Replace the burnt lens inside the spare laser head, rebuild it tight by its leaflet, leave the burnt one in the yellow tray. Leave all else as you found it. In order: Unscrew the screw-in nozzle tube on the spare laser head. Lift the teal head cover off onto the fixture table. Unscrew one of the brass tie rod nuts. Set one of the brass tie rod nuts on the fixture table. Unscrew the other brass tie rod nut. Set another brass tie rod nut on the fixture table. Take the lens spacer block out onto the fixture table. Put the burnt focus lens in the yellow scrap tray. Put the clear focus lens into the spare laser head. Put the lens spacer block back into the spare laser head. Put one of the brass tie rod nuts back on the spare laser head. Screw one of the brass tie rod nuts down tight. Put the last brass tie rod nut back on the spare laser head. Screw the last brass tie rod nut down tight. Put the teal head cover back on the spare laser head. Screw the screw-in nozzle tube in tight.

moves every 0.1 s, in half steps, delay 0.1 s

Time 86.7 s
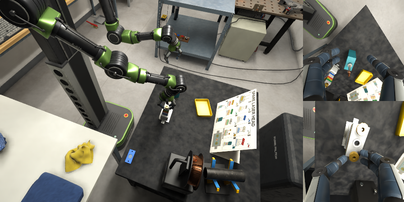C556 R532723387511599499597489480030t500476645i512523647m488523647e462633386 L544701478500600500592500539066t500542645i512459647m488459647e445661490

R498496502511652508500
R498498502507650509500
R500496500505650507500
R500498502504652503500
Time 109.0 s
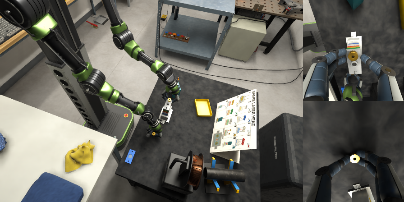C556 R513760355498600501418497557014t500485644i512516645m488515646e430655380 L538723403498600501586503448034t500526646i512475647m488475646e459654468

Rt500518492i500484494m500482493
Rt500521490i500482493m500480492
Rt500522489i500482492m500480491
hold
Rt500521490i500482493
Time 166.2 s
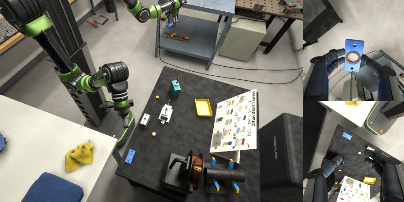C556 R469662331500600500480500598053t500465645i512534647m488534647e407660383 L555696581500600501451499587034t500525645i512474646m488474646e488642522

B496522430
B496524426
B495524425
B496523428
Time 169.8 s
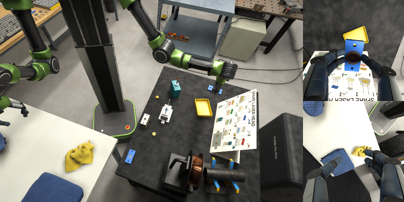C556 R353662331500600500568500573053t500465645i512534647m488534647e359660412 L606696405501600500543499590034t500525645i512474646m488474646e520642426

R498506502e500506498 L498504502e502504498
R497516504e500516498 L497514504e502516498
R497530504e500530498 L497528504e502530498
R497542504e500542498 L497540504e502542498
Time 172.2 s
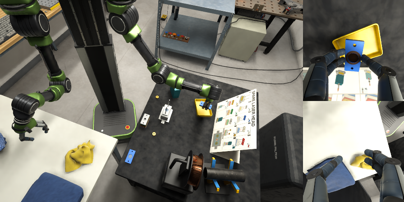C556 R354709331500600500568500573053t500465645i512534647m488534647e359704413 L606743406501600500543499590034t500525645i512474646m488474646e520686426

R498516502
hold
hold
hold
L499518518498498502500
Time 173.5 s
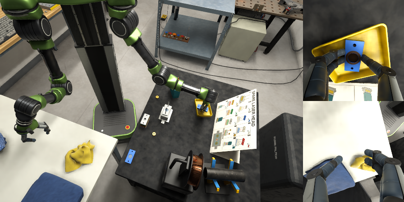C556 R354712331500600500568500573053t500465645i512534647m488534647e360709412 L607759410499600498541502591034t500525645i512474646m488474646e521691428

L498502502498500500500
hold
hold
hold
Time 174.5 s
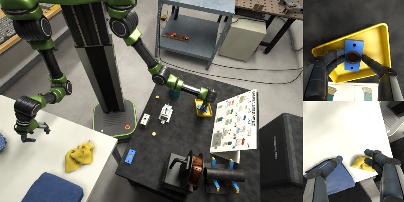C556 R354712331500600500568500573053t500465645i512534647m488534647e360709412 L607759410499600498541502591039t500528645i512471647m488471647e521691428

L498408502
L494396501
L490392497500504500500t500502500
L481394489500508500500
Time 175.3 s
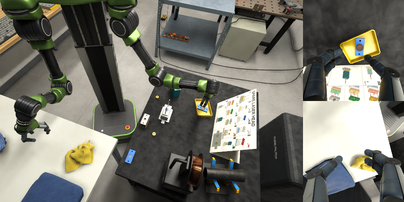C556 R354712331499600500568500573053t500465645i512534647m488534647e360709412 L596730402500600498553502585052t500535646i512466647m488466647e512697427

L356492405500544500500
L358498407500542500500
L361500410500542500500
L361500408500542502500
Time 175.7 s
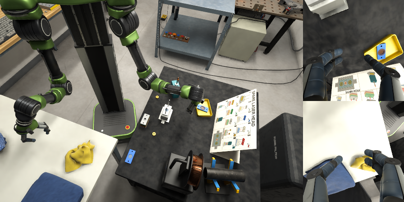C556 R353712331500600500568500573053t500465645i512534647m488534647e360709412 L572729386500600499573501569052t500535646i512466647m488466647e497703426

L363500408500542502500
L363500408500542502500
L363500408500542500500
L363498408500542500500
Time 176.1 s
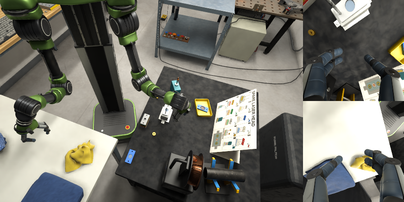C556 R353712331500600500568500573053t500465645i512534647m488534647e360709412 L552730372500600499586500552052t500535646i512466647m488466647e488706426

L363498410500542500500
L363498410500542502500
L363500410500542502500
L363500408500542502500
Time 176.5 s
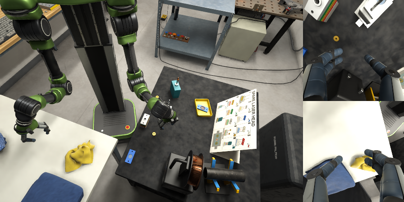C556 R353712331500600500568500573053t500465645i512534647m488534647e360709412 L526729354500600500597500526052t500535646i512466647m488466647e478707423

L365500408498542502500
L365498408498542502500
L365498408498542500500
L363500408500542500500
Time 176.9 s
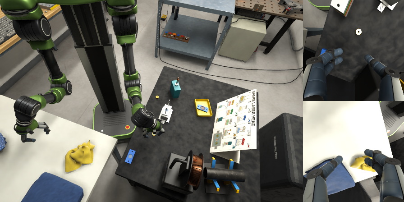C556 R353712331500600500568500573053t500465645i512534647m488534647e360709412 L503730338500600500600500501052t500535646i512466647m488466647e472705417

L361504408500542500500
L361510408500542502500
L380526420500538502500
L408546439500530502500
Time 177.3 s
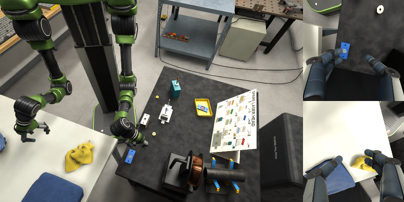C556 R353712331500600500568500573053t500465645i512534647m488534647e360709412 L483731324501600501598500480052t500535646i512466647m488466647e467703410

L444576464498520502500
L474596484
L494580497498504502500
hold
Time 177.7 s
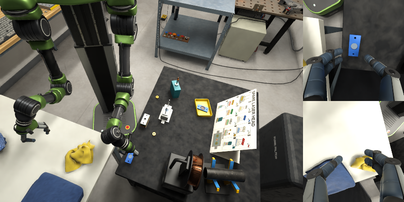C556 R353712331500600500568500573053t500465645i512534647m488534647e360709412 L473745317500600501595500468052t500535646i512466647m488466647e463701408

L502514502
hold
hold
hold
L504524503
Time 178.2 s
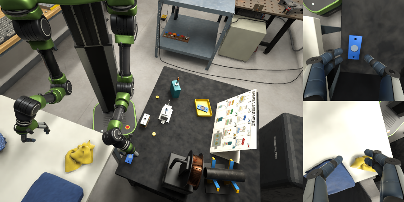C556 R353712331500600500568500573053t500465645i512534647m488534647e360709412 L473747317500600500595500468052t500535646i512466647m488466647e463702408

L508548503
L507560505
L506554503
L504544503
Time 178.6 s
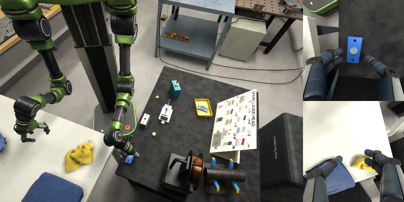C556 R353712331500600500568500573053t500465645i512534647m488534647e360709412 L474754317500600500595500468052t500535646i512466647m488466647e464702409

L502536502
L502524502
hold
hold
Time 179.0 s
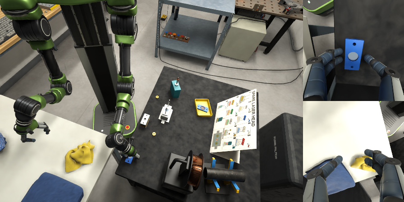C556 R353712331500600500568500573053t500465645i512534647m488534647e360709412 L474760317500600500595500468052t500535646i512466647m488466647e464702409

Lt500501500
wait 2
Lt500495500i500505500m500505500
hold
Lm500505500
Lt500495500i500505500m500505500
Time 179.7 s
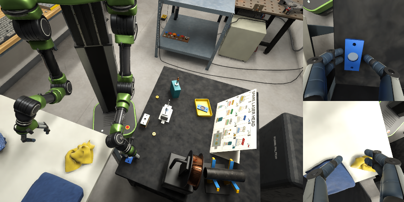C556 R353712331500600500568500573053t500465645i512534647m488534647e360709412 L474760317500600500595500468046t500532646i512469647m488469647e464702409

Lt500495500i500505500m500505500
Lt500495500i500505500m500505500
Lt500495500i500505500m500505500
Lt500499500i500501500m500501500
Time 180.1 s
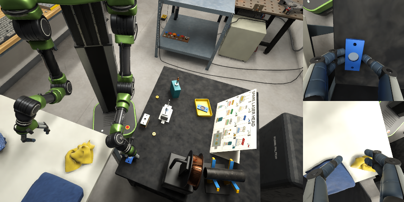C556 R353712331500600500568500573053t500465645i512534647m488534647e360709412 L474760317500600500595500468038t500528646i512473647m488473647e464702409

Lt500492498i500505499m500506499
Lt500485495i500511497m500511497
Lt500480493i500515496m500515496
Lm500515495
Li500516495m500516495
hold
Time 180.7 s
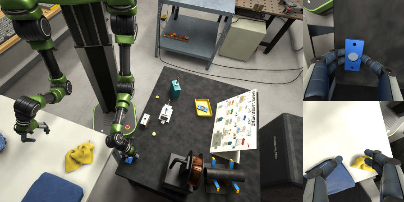C556 R353712331500600500568500573053t500465645i512534647m488534647e360709412 L474760317500600500595500468034t500525645i512474646m488474646e464702409

hold
L502494502
L502486502
L502466502
L500448502
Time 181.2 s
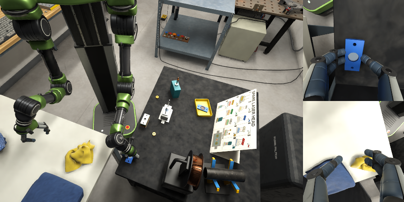C556 R353712331500600500568500573053t500465645i512534647m488534647e360709412 L474760317500600500595500468034t500525645i512474646m488474646e464702409

L500432502
L500430502
L500446502
hold
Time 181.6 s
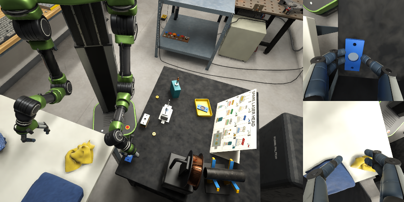C556 R353712331500600500568500573053t500465645i512534647m488534647e360709412 L474749317500600500595500468034t500525645i512474646m488474646e464702409

hold
hold
hold
R500496502 L500496502
R500488502e500490498 L500488502e500490498
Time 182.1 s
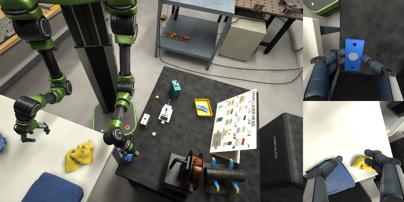C556 R353712331500600500568500573053t500465645i512534647m488534647e360709412 L474747317500600500595500468034t500525645i512474646m488474646e464702409

R500476502e500478498 L500476502e500478498
R500462502e500462498 L500462502e500462498
R502450502e500452498 L502450502e500452498
R502440502e501446494 L502438502e501446496
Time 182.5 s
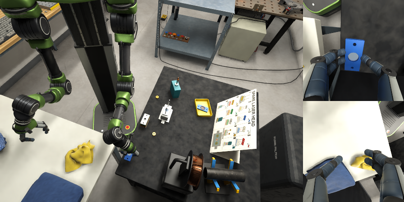C556 R353709331500600500568500573053t500465645i512534647m488534647e360707412 L474744317500600500595500468034t500525645i512474646m488474646e464699409

R502436502e501444492 L502434502e501444496
R500436502e501444492 L500434502e501444496
R500440502e501444494 L500440502e501444496
R500442502e501446496 L500442502e500444498
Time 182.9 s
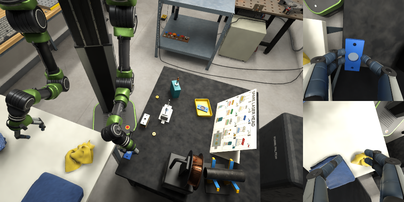C556 R353699331500600500568500573053t500465645i512534647m488534647e360697411 L475733317500600500595500468034t500525645i512474646m488474646e464690408

R499446504e500446500 L500448502e500446498
R499446504e500446498 L500446502e500446498
R500446502e500446498 L500446502e500446498
R500448502e500446498 L500446502e500446498
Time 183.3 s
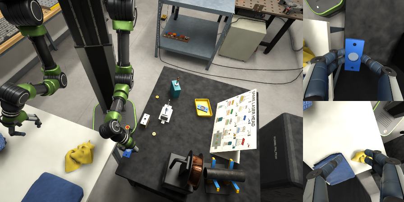C556 R353689331500600500568500573053t500465645i512534647m488534647e360688411 L474724317500600500595500468034t500525645i512474646m488474646e464681408

R502446502e500446498 L500446502e500446498
R502446502e500446498 L502446502e500446498
R502446502e500446498 L502446502e500446498
R500446502e500446498 L502444502e500446498
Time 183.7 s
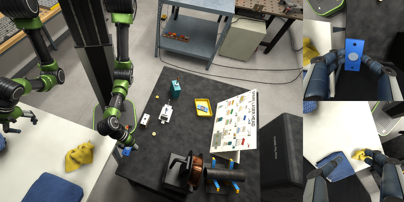C556 R353681331500600500568500573053t500465645i512534647m488534647e360679411 L474715317500600500595500468034t500525645i512474646m488474646e464672408

R500446502e500446498 L500444502e500446498
R499446504e500446498 L500446502e500446498
R499446504e500446498 L500446502e500446498
R499448504e500448500 L500448502e500446498
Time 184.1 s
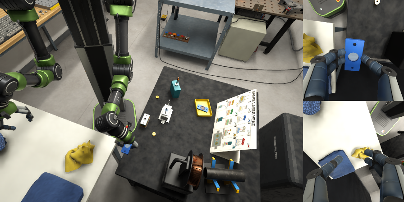C556 R353670331500600500568500573053t500465645i512534647m488534647e360668411 L474705317500600500595500468034t500525645i512474646m488474646e464661408

R500454502e500448502 L500452502e500446498
R502464502e499454506 L500464502e500452500
R502478502e499468504 L502478502e500468500
hold
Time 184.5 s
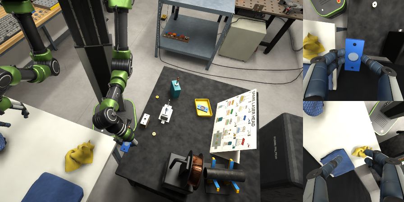C556 R353664331500600500568500573053t500465645i512534647m488534647e360662411 L474698317500600500595500468034t500525645i512474646m488474646e464654408

hold
L500496502
hold
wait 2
B499500501
